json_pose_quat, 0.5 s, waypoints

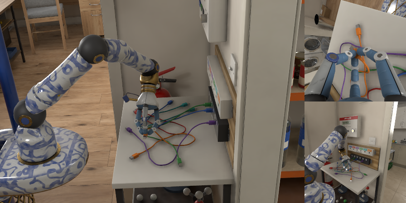R 462 69 936, -10 -65 -75, 10 75 -66, 6, tips 0 -6 145, 12 6 146, -13 6 146. Base. Camera 553 -1216 1763, -4 88 -48, 100 1 -6
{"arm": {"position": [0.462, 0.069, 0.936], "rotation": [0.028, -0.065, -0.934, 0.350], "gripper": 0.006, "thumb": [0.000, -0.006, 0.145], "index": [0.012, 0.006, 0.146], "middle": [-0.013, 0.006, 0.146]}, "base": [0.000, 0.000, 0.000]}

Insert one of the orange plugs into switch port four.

{"arm": {"position": [0.505, 0.106, 0.959], "rotation": [-0.066, 0.177, -0.917, 0.352], "gripper": 0.000, "thumb": [0.000, -0.005, 0.144], "index": [-0.001, 0.003, 0.140], "middle": [0.001, 0.003, 0.139]}}
